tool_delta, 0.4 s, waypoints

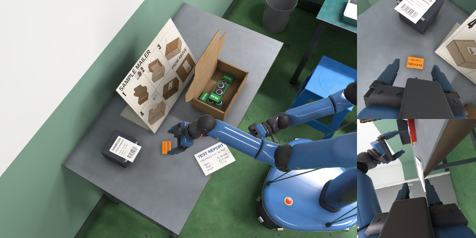R 216 1353 525, -89 9 -45, 8 100 4, 43. L -71 1306 521, -62 79 1, 1 0 100, 86. Base. Camera 2180, -3 90 43, 100 3 0

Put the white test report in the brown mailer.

R477521510510500500500 L506502504502500497500 B500500500
